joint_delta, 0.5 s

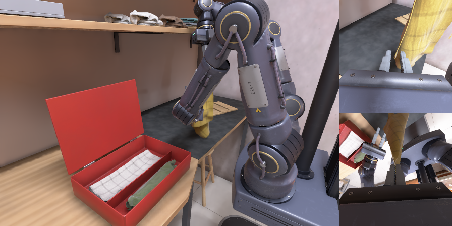R joints -12 27 34 62 -7 111 80, 378 -32 376, -29 24 -93, -55 -83 -4, 2. L joints -13 21 -14 130 88 46 -147, 408 26 147, 33 -85 -41, -93 -36 0, 21. Torso joints 442. Base. Camera 56 736 471, 51 -77 -38, -83 -56 2

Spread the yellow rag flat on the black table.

R500500500500500500501498 L518561498390331613582500 B500500500
